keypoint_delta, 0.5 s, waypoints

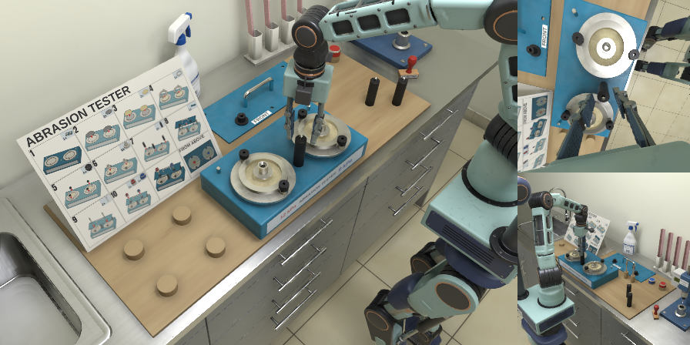R 113 811 812, 1 100 0, 96 -1 -27, 44. Base. Camera 1002, 1 76 65, 100 -1 0

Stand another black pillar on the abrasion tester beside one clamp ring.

R576483574500499500500499500
